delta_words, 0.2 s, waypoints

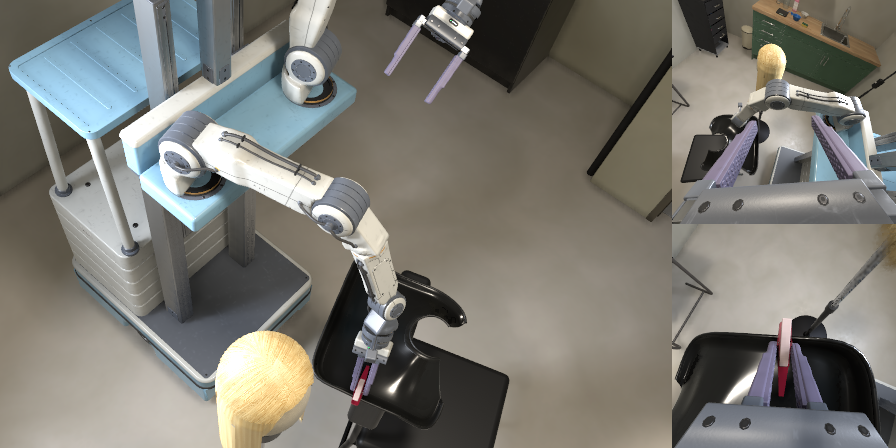R 234 1515 554, -12 87 -48, -93 7 36, 20. L 240 875 901, -49 62 -61, -87 -34 35, 80. Camera 2377, 10 83 55, 99 -12 0

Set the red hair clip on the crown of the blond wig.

R left 1 up 23 near 1 cw 1 tipleft 1 close 20 L right 0
